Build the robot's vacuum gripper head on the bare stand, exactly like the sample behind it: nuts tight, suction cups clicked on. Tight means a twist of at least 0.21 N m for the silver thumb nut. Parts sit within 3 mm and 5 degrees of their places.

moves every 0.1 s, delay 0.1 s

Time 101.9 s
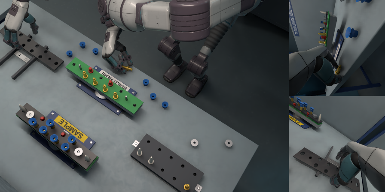C563 R380742443500600500441500419071t522512654i530604655m506604655e412728571 L484760421560569459550508586013t521469654i524425655m508446593e534661399

Li501507500
Li501507500
Lt501494499i501505498m500500499
Lt501488498i501509496m500500497
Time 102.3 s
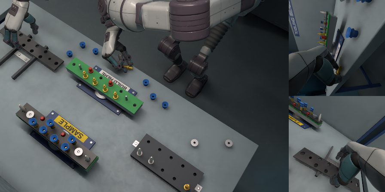C563 R380742443500600500441500419071t522512654i530604655m506604655e412728571 L484760421560569459550508586010t521469654i525431656m508446593e534661399

Lt501483496i502513494m500501496
Lt501481495i502513494m500500496
Lt502481495i502513495m500500496
L500501499501500500500i502512496m500500496
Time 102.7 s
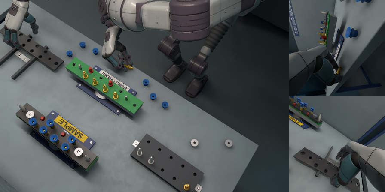C563 R380742444500600500441500419071t522512654i530604655m506604655e412728571 L484760421560569459550508586007t521467654i525435654m508447589e534661399

Lm500500496
L500501499500500500500m500500496
hold
Lm500500496
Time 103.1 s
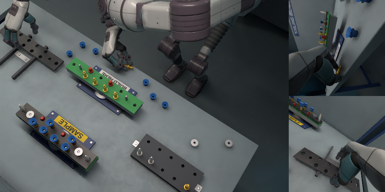C563 R380742443500600500441500419071t522512654i530604655m506604655e412728571 L484760421560569459550508586006t521467653i525435654m508446584e534661399

hold
hold
Lm500499498
hold
hold
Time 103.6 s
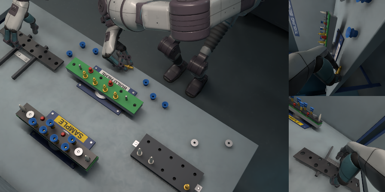C563 R380742443500600500441500419071t522512654i530604655m506604655e412728571 L484760421560569459550508586006t521467653i525435654m508445580e534661399

L500499498
L500496498
L499493499
L499490499
L500490500t503488498i502509497m500499499
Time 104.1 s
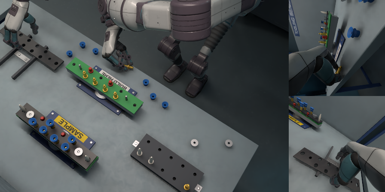C563 R380742443500600500441500419071t522512654i530604655m506604655e412728571 L484758421560569459550508586006t520466653i525434655m508445579e535660399

L500489501t503492498i501505498
L500485501
L500480501t502492498
L500482500
